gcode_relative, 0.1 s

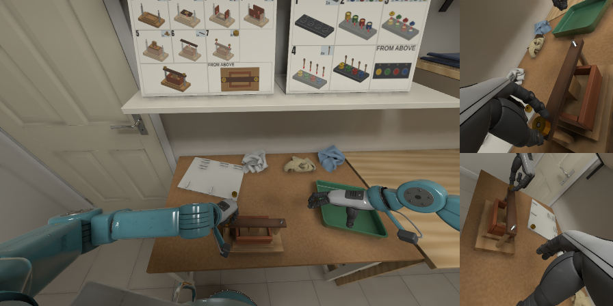R 412 -266 192, 0 0 -100, 42 91 0, 96, tips 15 -12 123, 21 106 124, 4 106 125. L 347 63 146, 0 0 -100, -92 40 0, 3, tips 1 -33 124, 27 -57 125, 7 -44 70. Base. Head 11 43. Camera 125 15 686, 72 13 -68, 18 -98 0

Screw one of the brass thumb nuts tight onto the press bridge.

T2 G91 G1 X0.0 Y0.0 Z0.0 A0.0 B0.0 C0.0 S4.7
T2 M100 (thumb) -1.6 1.3 0.1
T2 M100 (index) 1.2 -1.5 0.1
